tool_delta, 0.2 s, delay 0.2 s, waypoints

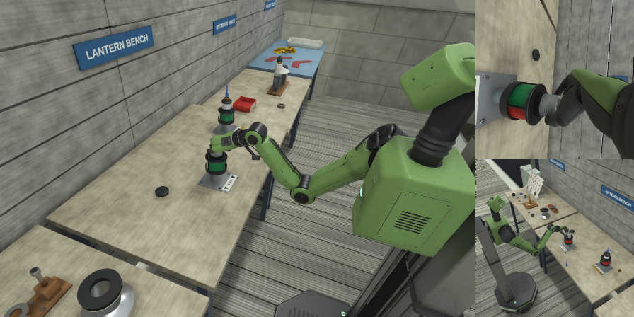R -54 611 884, -26 65 72, -94 0 -34, 28, tips 15 17 124, 15 75 125, 6 45 63, -10 42 56. Base. Camera 778, 3 59 80, 100 -5 0

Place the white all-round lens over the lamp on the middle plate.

R500500500501499500501t500499500i500502500m500500500r500499500 B500500500
